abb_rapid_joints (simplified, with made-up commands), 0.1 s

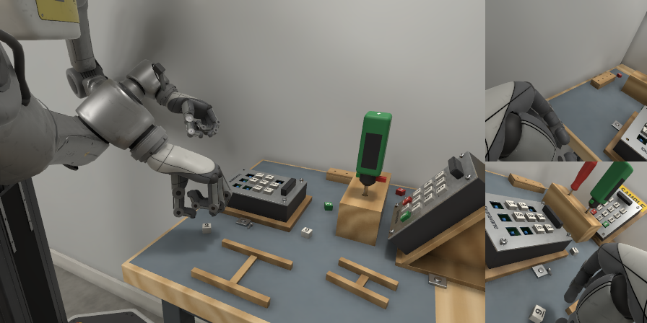R joints 24 60 -95 132 -21 -83 111, 372 -229 927, 9 -1 -100, 99 -13 9, 10, tips 17 32 122, 18 70 124, 7 47 80, -11 43 71. L joints -10 35 -53 130 -22 -53 109, 395 81 980, 21 -69 -69, -92 -38 9, 3, tips 17 -36 122, 18 -65 124, 7 -47 81, -11 -44 71. Torso joints 920. Base. Camera 361 -742 1230, 15 92 -36, 99 -16 1
T_ROB_R: MoveAbsJ [24.5,60.1,-94.9,132.2,-21.5,-82.7,110.9], v10, fine, tool0;
T_ROB_R: g_MoveTo 10.1;
T_ROB_R: Set_thumb [16.6,32.0,122.0];
T_ROB_R: Set_index [17.8,70.0,123.6];
T_ROB_R: Set_middle [7.0,46.7,80.2];
T_ROB_R: Set_ring [-10.7,43.5,71.2];
T_ROB_L: MoveAbsJ [-10.1,35.3,-53.2,130.1,-21.8,-52.8,109.0], v10, fine, tool0;
T_ROB_L: g_MoveTo 3.3;
T_ROB_L: Set_thumb [17.4,-36.5,122.0];
T_ROB_L: Set_index [18.5,-64.7,123.7];
T_ROB_L: Set_middle [6.9,-47.3,80.5];
T_ROB_L: Set_ring [-10.7,-43.5,71.3];
Set_torso [920.4];
Set_base [0.0,0.0,0.0];

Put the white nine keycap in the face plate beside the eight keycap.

T_ROB_R: MoveAbsJ [24.9,60.1,-95.0,132.3,-21.3,-82.2,110.3], v20, fine, tool0;
T_ROB_R: g_MoveTo 9.6;
T_ROB_R: Set_thumb [17.0,32.2,122.0];
T_ROB_R: Set_index [17.6,69.8,123.5];
T_ROB_R: Set_middle [7.0,46.9,80.5];
T_ROB_R: Set_ring [-10.7,43.5,71.1];
T_ROB_L: g_MoveTo 3.6;
T_ROB_L: Set_thumb [17.1,-36.0,121.8];
T_ROB_L: Set_index [18.5,-64.6,123.4];
T_ROB_L: Set_middle [6.8,-47.2,80.6];
T_ROB_L: Set_ring [-10.4,-43.5,71.9];
